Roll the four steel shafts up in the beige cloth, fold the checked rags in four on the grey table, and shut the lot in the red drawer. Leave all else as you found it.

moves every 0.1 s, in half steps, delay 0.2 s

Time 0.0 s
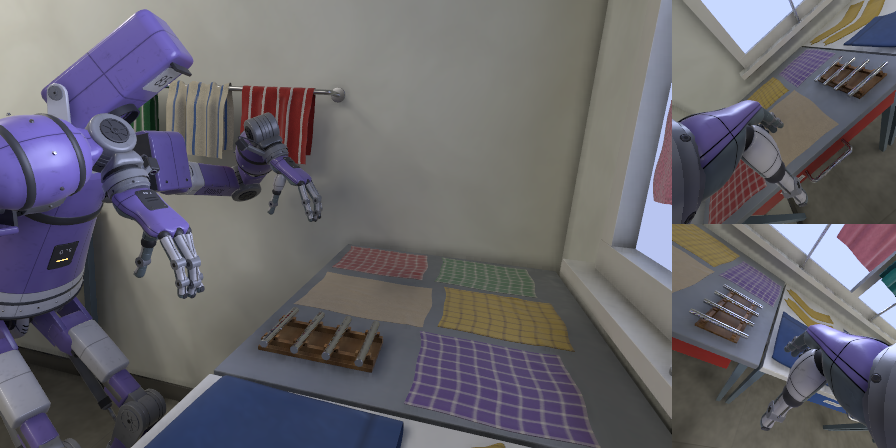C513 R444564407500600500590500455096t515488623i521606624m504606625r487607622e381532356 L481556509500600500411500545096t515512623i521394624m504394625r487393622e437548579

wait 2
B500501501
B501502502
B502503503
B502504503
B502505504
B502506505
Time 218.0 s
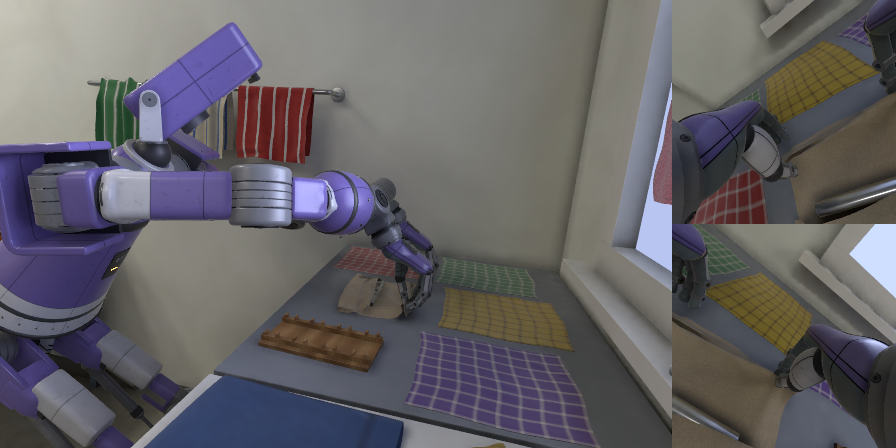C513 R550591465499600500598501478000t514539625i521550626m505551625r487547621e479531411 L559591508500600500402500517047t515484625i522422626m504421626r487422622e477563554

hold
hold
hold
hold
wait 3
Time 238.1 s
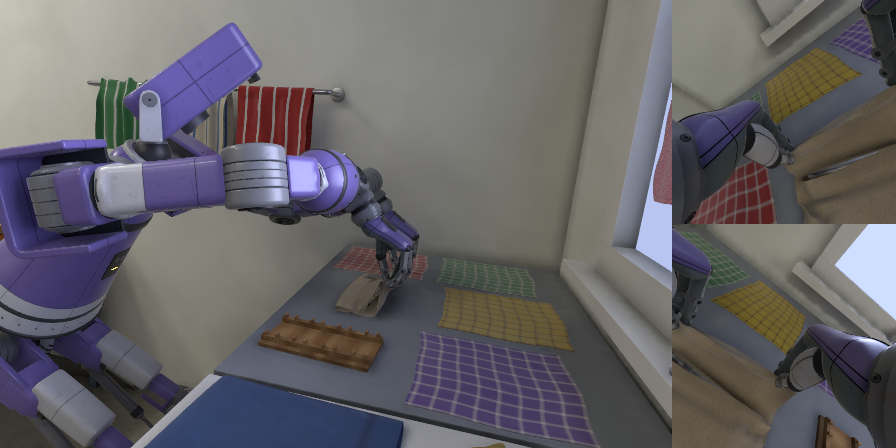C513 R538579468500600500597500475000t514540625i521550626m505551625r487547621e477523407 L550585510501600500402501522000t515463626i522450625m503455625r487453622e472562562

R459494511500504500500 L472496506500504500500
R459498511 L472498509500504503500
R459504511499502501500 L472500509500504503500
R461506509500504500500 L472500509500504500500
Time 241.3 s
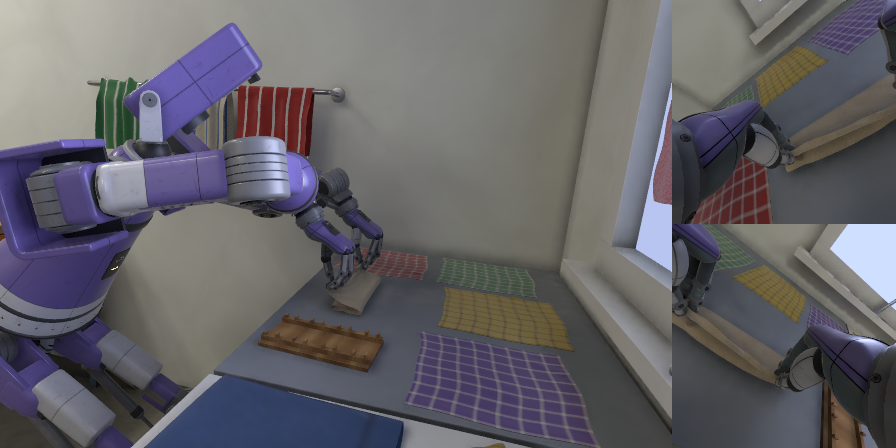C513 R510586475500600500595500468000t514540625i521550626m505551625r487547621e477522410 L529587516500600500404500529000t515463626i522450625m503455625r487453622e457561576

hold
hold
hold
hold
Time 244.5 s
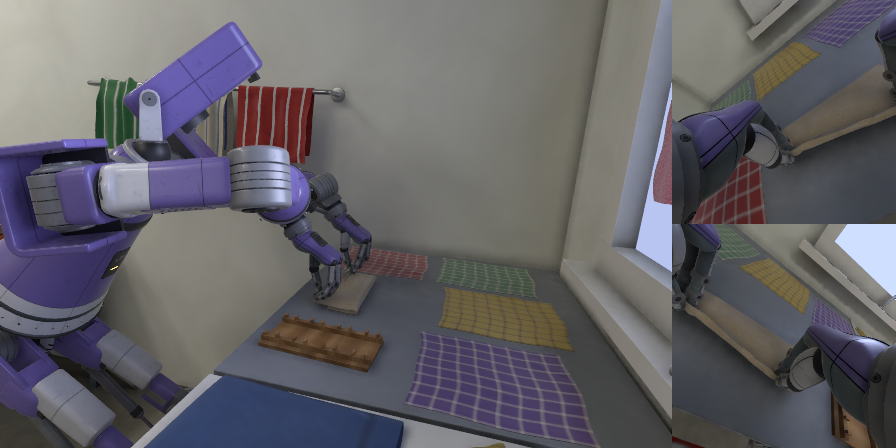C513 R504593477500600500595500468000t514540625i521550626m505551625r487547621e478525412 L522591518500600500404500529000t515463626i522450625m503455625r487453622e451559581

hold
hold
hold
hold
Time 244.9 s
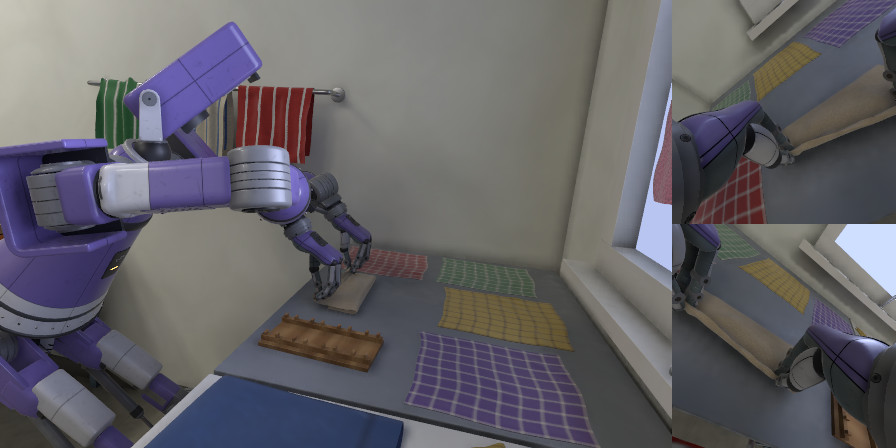C513 R504593477500600500595500468000t514540625i521550626m505551625r487547621e478525412 L522591518500600500404500529000t515463626i522450625m503455625r487453622e451559581

hold
hold
hold
hold
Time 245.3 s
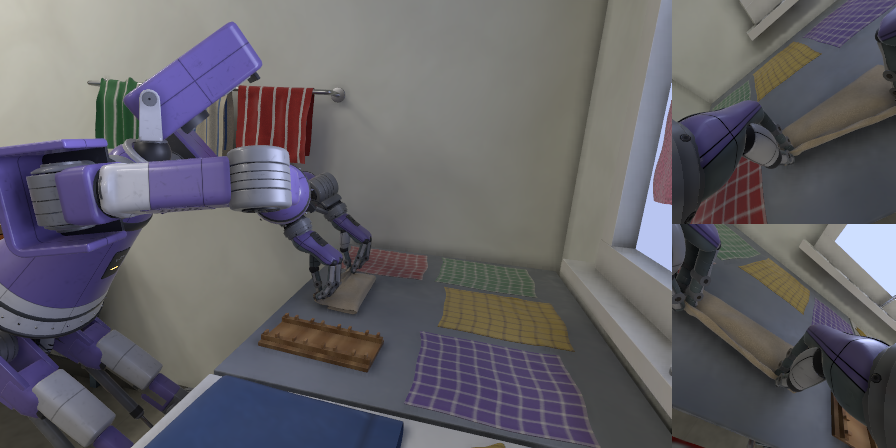C513 R504593477500600500595500468000t514540625i521550626m505551625r487547621e478525412 L522591518500600500404500529000t515463626i522450625m503455625r487453622e451559581

hold
hold
hold
hold
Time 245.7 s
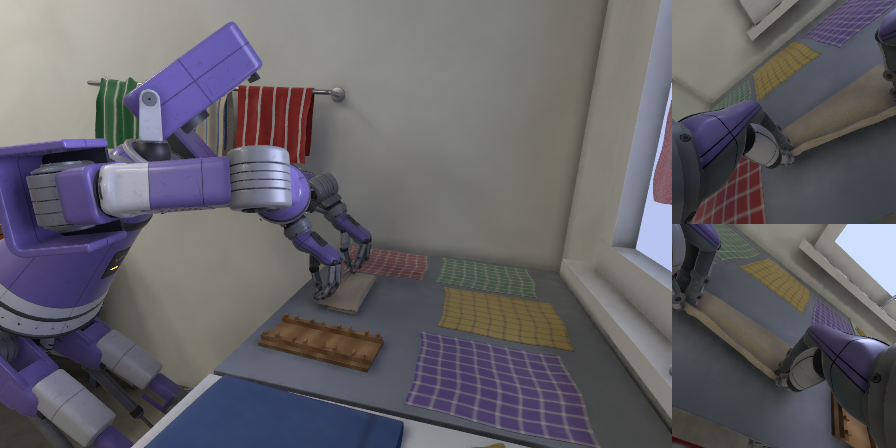C513 R504593477500600500595500468000t514540625i521550626m505551625r487547621e478525412 L522591518500600500404500529000t515463626i522450625m503455625r487453622e451559581

Rt504529487i498485493m500493496r500501500 Lt503470487i497516493m502505497r500498500
Rt502513494i499499499m499502499r500508501 Lt501485493i498503498m501496499r500490501
Rt501493499i500513500m499514501r499518501 Lt500505498i499488501m500482501r500485501
Rt501484500i500517501m500518501r499520500 Lt499514499i499486499m500482501r500480500
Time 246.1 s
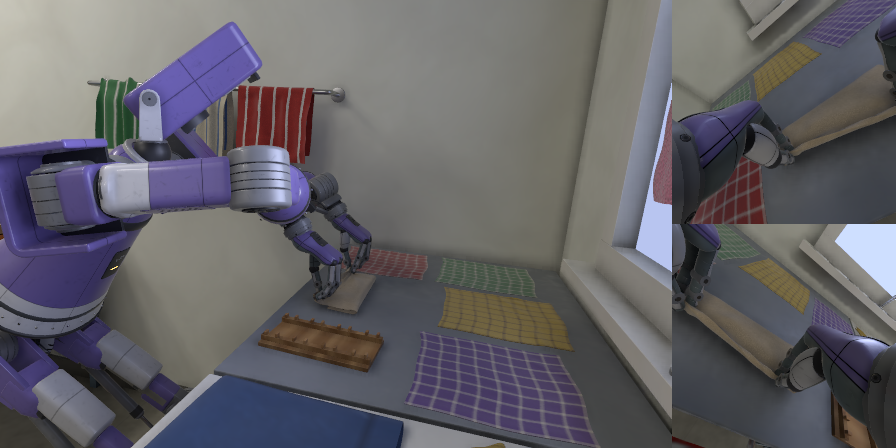C513 R504593477500600500595500468000t514540625i521550626m504551625r487548621e478525412 L522591518500600500404500529000t515462626i522450626m503454625r487452622e451559581

Rt501480500i500516500m500515500r500515500 Lt500518500i500482499m501485500r500485500
Rt500488500i500510499m500507499r501507499 Lt500511501i500489500m501490500r500492499
Rt500497500i500503499 Lm500495500
hold
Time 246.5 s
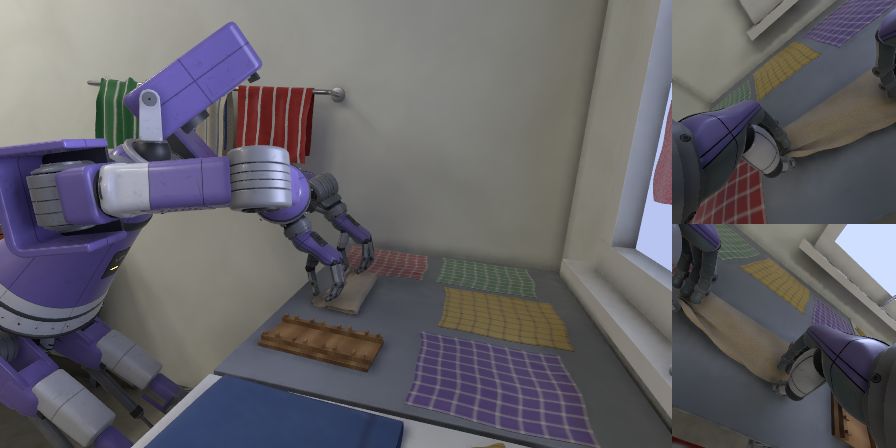C513 R504593477500600500595500468028t515525624i521568626m504569625r487569622e478525412 L522591518500600500404500529026t515475624i521433625m504435625r487431622e451559581

Lt500499500
hold
hold
hold
R497500500500500503500 L497498500500500503500
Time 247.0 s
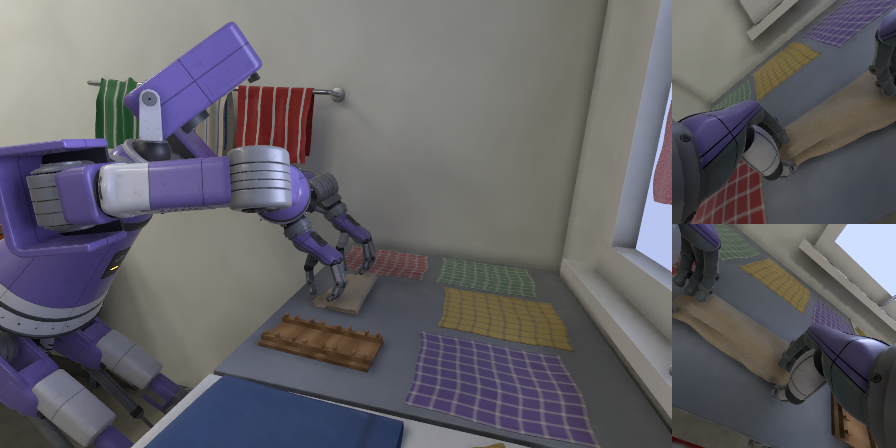C513 R504593477500600500595500468030t515524624i521569625m504570625r488570621e478525412 L522591518500600500404500529030t515476624i521430626m504431625r487431622e451559581

R496498501501500504500 L493498502501500504500
R496498501503502506500 L493498502501500504500
R497498500503502506500 L493498502501500504500
R497498500503500506500 L493498502502500507500
R496498501502500507500 L493498502502500507500
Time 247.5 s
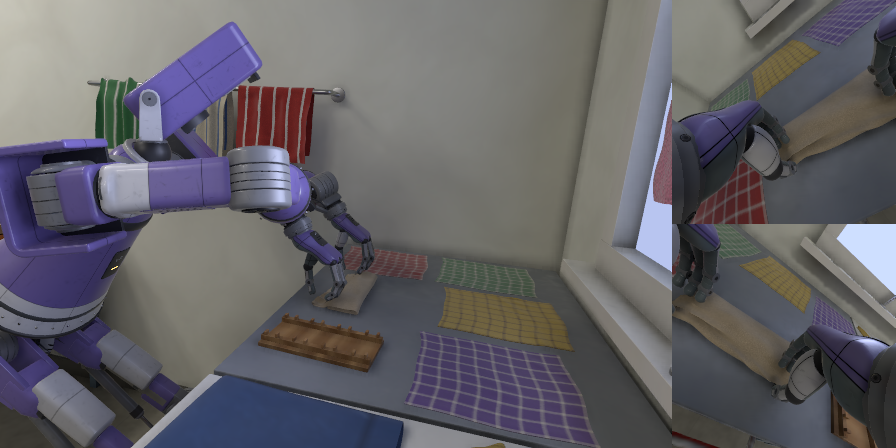C513 R503592477497600501594503467030t515524624i521569625m504570625r488570621e478525412 L521591518497600501404497529030t515476624i521430626m504431625r487431622e451558581

R496498501502500507500 L493498502502500507500
R496498501 L494498503503500506500
R496498501501500504500 L496496501501500504500
R496498501501500504500 L496498501501500504500
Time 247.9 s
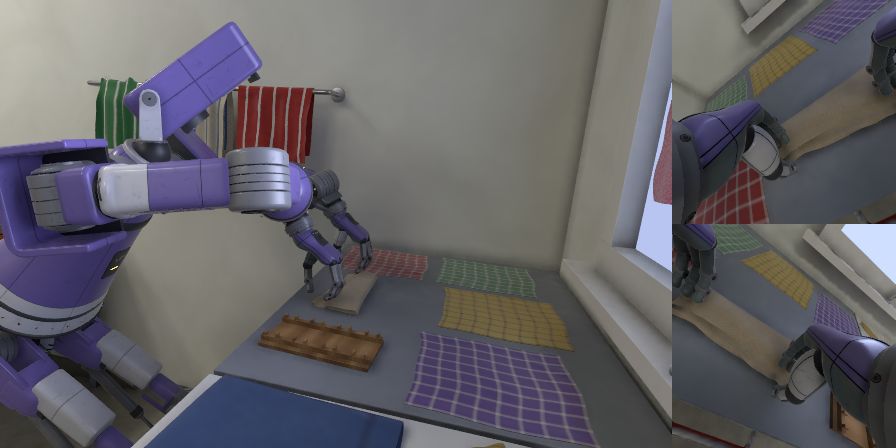C513 R502592478492600502594508467030t515524624i521569625m504570625r488570621e478526411 L519590518492600502405492529030t515476624i521430626m504431625r487431622e452558580

hold
L499500499
hold
hold
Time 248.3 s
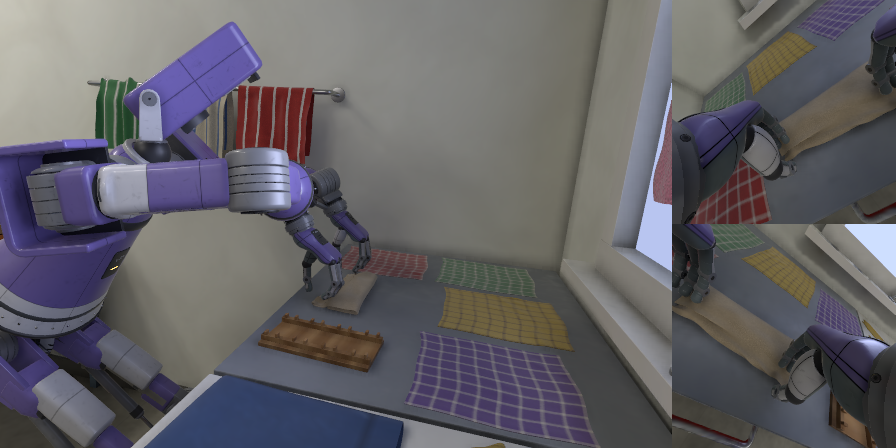C513 R501592478490599503594510467030t515524624i521569625m504570625r488570621e478526411 L518590519490599503405490529030t515476624i521430626m504431625r487431622e453558580

hold
R500502500501500501500 L499500501
L499502501500500503500
R500502503501500504500 L496504501500500506500
R499504504500500506500 L494506500503500508500
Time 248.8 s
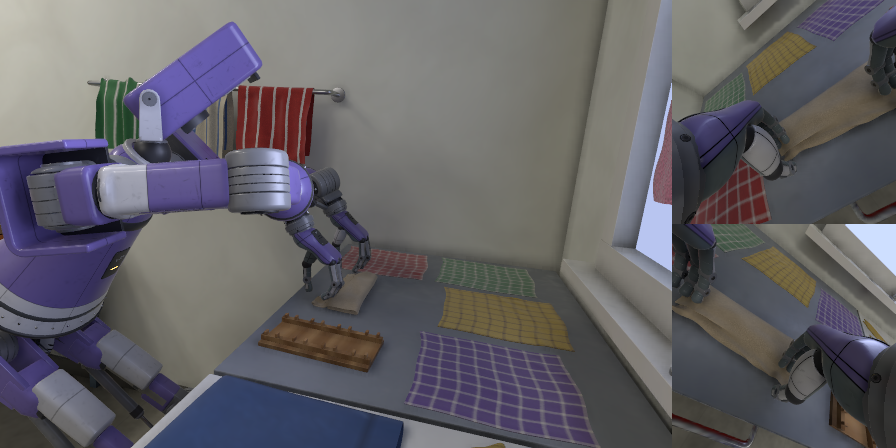C513 R501592478490599504594511467030t515524624i521569625m504570625r488570621e478526410 L518590519490599503405489529030t515476624i521430626m504431625r487431622e453558580

R499506504502500507500 L493506502504500510500
R497508503503500506500 L490508502504500510500
R499508501503500506500 L489510503503500508500
R497508500501500504500 L489512503502500507500
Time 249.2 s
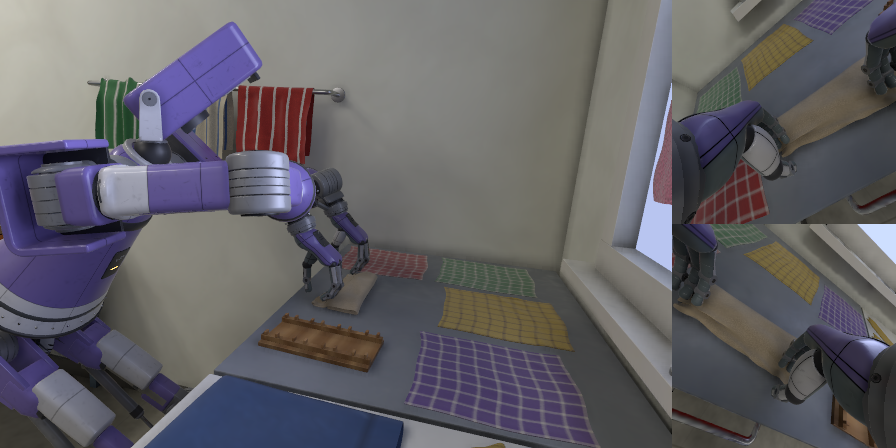C513 R501593479486599505593515467030t515524624i521569625m504570625r488570621e478527410 L516591519483598505406482529030t515476624i521430626m504431625r487431622e454558579

R496506501 L489512503
R494504503 L489512503
R489502503 L487510504
R486502503 L485506505
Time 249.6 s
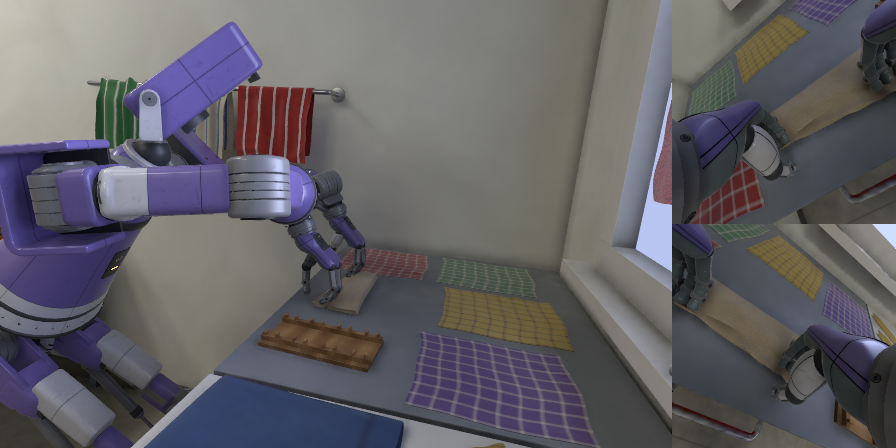C513 R500594479484599506593517468030t515524624i521569625m504570625r488570621e478528410 L514593520480598506406479529030t515476624i521430626m504431625r487431622e453559580

R485500505 L483502506
R485500505 L482502505i500501500
R485500505 L483502506
R486500503 L482502505
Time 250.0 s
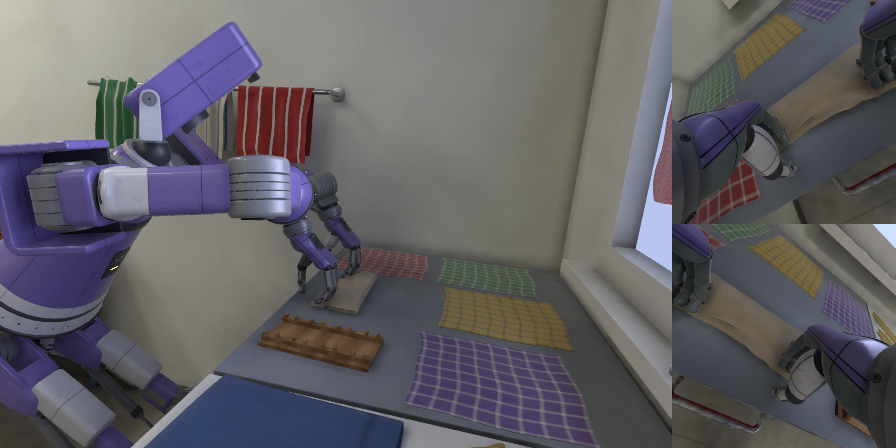C513 R497594480484599506593517468030t515524624i521569625m504570625r488570621e478528411 L511594521481598506406480528030t515476624i521430626m504431625r487431622e450557582

R487500504 L483502506i500500499
R489500503 L485502505
R492500503 L489500503
R494500503
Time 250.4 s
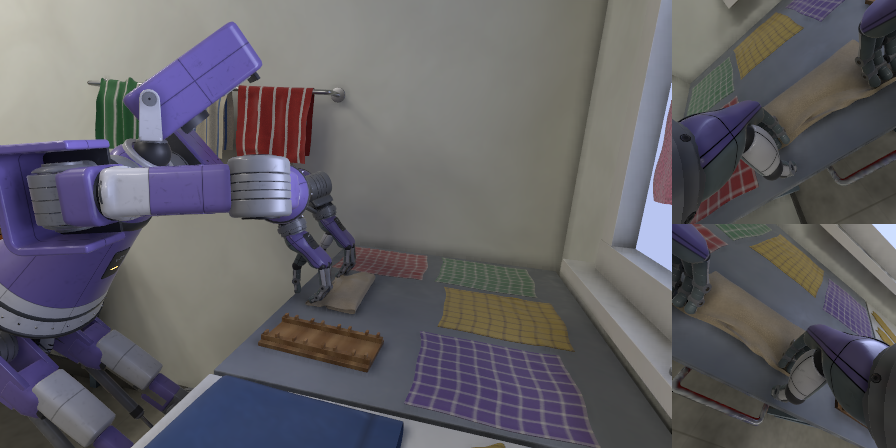C513 R494594481484599506593517468030t515524624i521569625m504570625r488570621e478528412 L507594522480598506406480529030t515476624i521431625m504431625r487431622e447556584

L499500501
Li500500501
L500500500
hold
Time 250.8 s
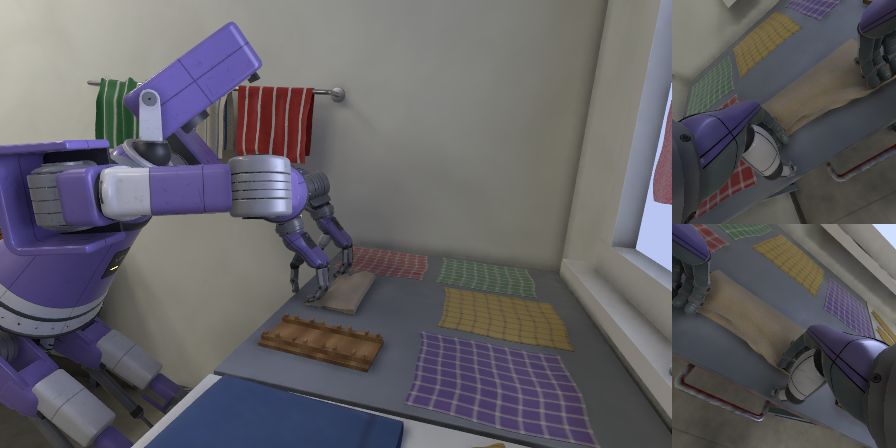C513 R494594481484599506593517468030t515524624i521569625m504570625r488570621e478528412 L506594522480598506406479529030t515476624i521431625m504431625r487431622e447555584

hold
R499500501 L500496500
R496500501 L500492503499500499500
R493498504 L501484504
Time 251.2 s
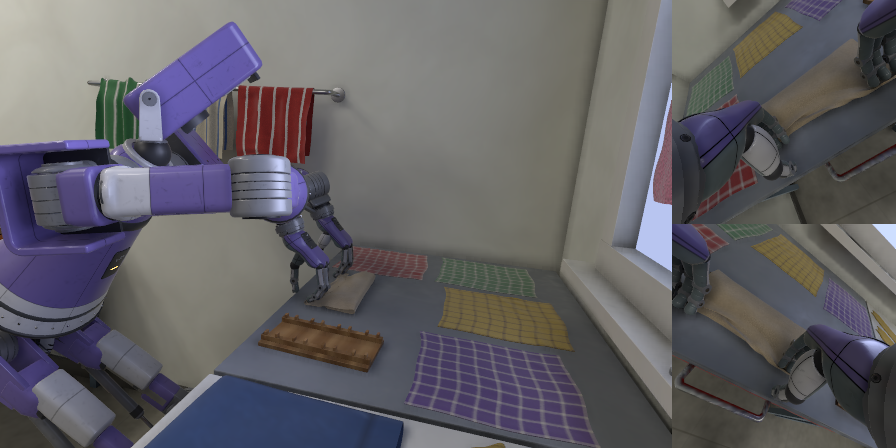C513 R494594481484599506593517467030t515524624i521569625m504570625r488570621e478528412 L506594522480598506406479529030t515476624i521431626m504431625r487431622e447555584

R492498509 L502476507499500496500
R490498513500498500500 L510470510500500494500
R492498517 L521468512500498494500
R496500518500496500500 L536470515499496496500
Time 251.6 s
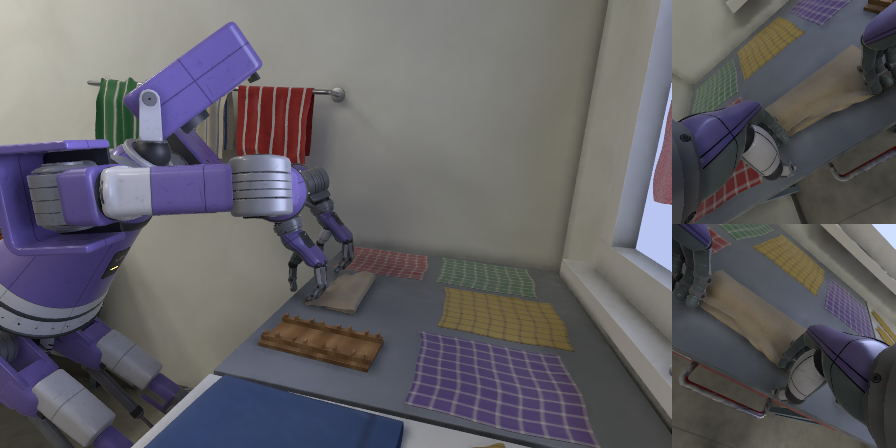C513 R492594483484599506593517468030t515524624i521569625m504570625r488570621e478528414 L507590523483598505406482529030t515476624i521431626m504431625r487431622e446553585

R502500518 L546474516497496494500
R506500517500496500500 L548478516497496494500
R509500517 L551480516500496494500
R509500517500496500500 L554482516500494494500
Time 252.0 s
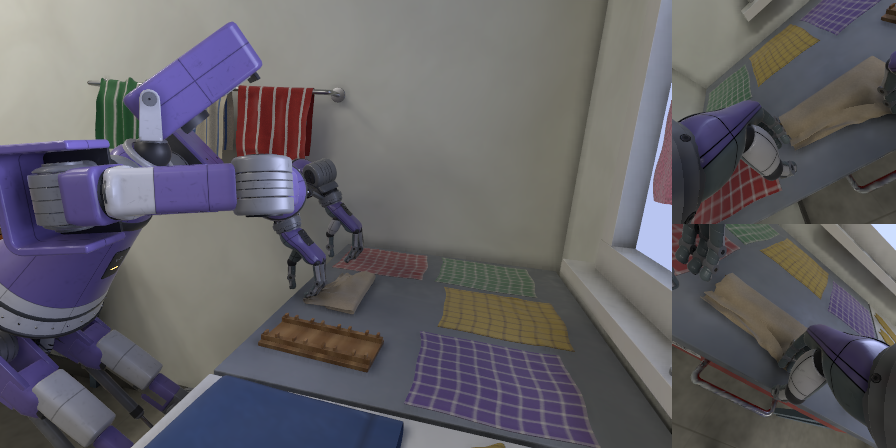C513 R492594486484599505594517470030t515524624i521569625m504570625r488570621e479528417 L516584526486599503405486527030t515476624i521431626m504431625r487431622e449554583

R509500517 L554486513500494494500
R509500517500498500500 L555486515498494493500
R509500517500498500500e502514510 L553488515498494493500
R509500517501496501500e502520510 L555488515498494493500
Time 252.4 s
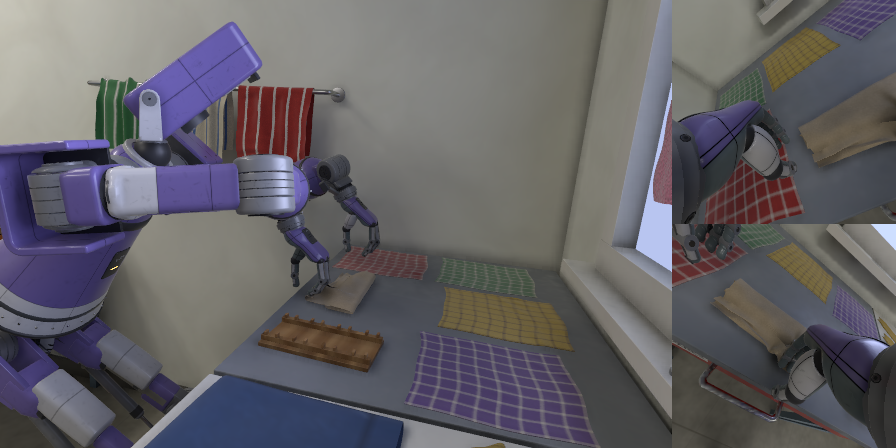C513 R494594490484599505594517472030t515524624i521569625m504570625r488570621e479528420 L527581529490599502403489523030t515476624i521431626m504431625r487431622e455555580

R510500515503496500500e502522507 L553490515500494494500
R512500517501496499500e502522507 L555492517500494494500
R509502517e502524510 L554496519500494494500
R509500517501498499500e502520510 L554498519498492493500e521496484
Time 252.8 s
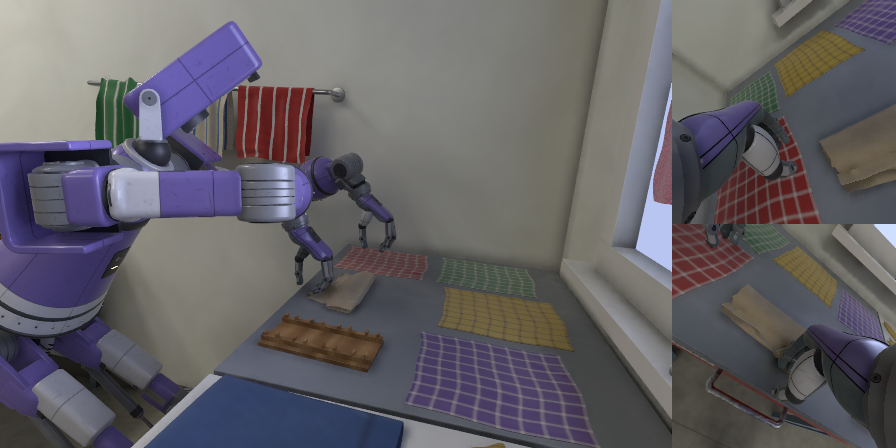C513 R496594493483598505595517475030t515524624i521569625m504570625r488570621e479533422 L538579532493600501402493519030t515476624i521431626m504431625r487431622e460556576

R510500515501496499500e500518508 L554498519498492493500
R509500514 L550498518500494494500
R507500513501498501500 L543500516500494494500
R506500511501498501500 L537500514500496494500
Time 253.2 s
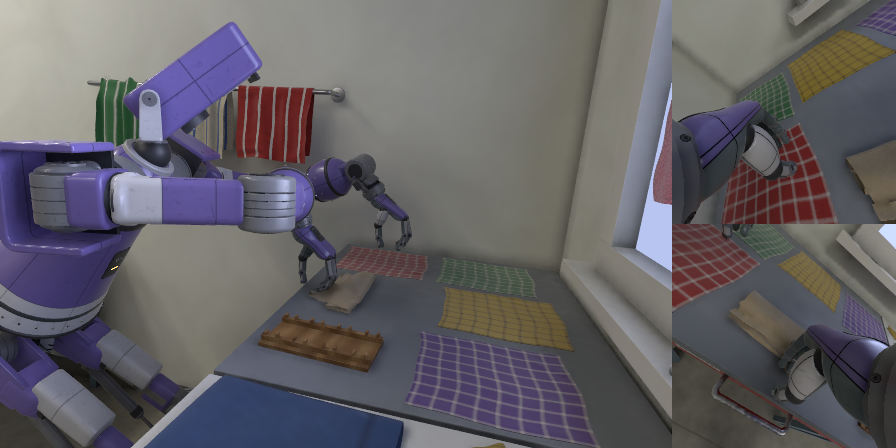C513 R498594496484599505596517477030t515524624i521569625m504570625r488570621e479536424 L550578536497600500401497514030t515476624i521431626m504431625r487431622e465556572

L528500511501496496500
R501500504 L521500507
R501500501 L513500504500498497500
hold
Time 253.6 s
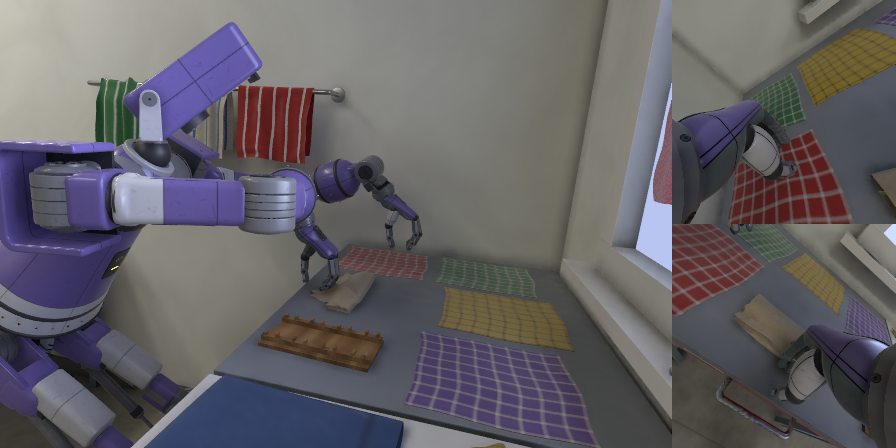C513 R499594498483598505596518478030t515524624i521569625m504570625r488570621e479536425 L556578538499600500401499511030t515476624i521431626m504431625r487431622e468556569

L501500501
hold
hold
R499500499
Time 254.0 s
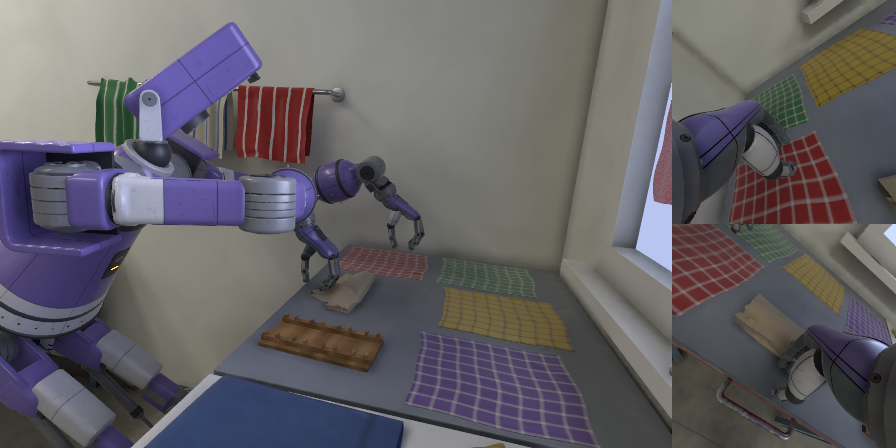C513 R499594498483598505596518478030t515524624i521569625m504570625r488570621e479536425 L557578539500600500401500511030t515476624i521431626m504431625r487431622e468556569

R497500494
R494500492500502500500
R494500489
R493502485499502499500
